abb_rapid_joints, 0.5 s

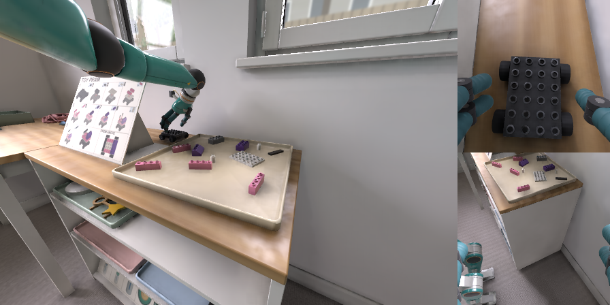R joints 17 68 44 118 128 -89 49, 364 -303 294, 22 82 -52, 97 -23 5, 126, tips 0 -75 146, 12 74 147, -12 74 147. L joints 75 69 -48 49 -136 87 6, 559 675 64, -9 62 -78, 99 13 -1, 81, tips 0 50 145, 12 -48 147, -12 -48 147. Torso joints 405. Base. Head 38 22. Camera 172 57 210, 73 57 -37, 62 -79 0
T_ROB_R: MoveAbsJ [16.6,68.4,44.5,118.3,127.9,-88.6,48.9], vmax, fine, tool0;
T_ROB_R: g_MoveTo 126.1;
T_ROB_R: Set_thumb [0.0,-74.9,145.6];
T_ROB_R: Set_index [11.5,73.6,146.7];
T_ROB_R: Set_middle [-11.5,73.6,146.7];
T_ROB_L: MoveAbsJ [75.3,68.6,-48.5,48.5,-136.1,87.3,5.9], vmax, fine, tool0;
T_ROB_L: g_MoveTo 81.3;
T_ROB_L: Set_thumb [0.0,50.2,145.5];
T_ROB_L: Set_index [11.5,-48.2,147.0];
T_ROB_L: Set_middle [-11.5,-48.2,147.0];
Set_torso [405.0];
Set_base [0.0,0.0,0.0];
Set_head [38.1,22.0];

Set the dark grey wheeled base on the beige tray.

T_ROB_L: MoveAbsJ [74.6,65.7,-49.3,42.2,-136.7,82.2,4.7], vmax, fine, tool0;
T_ROB_L: g_MoveTo 81.7;
T_ROB_L: Set_thumb [0.0,50.6,145.6];
T_ROB_L: Set_index [11.5,-48.6,147.0];
T_ROB_L: Set_middle [-11.5,-48.6,147.0];
Set_base [-0.1,0.1,0.0];
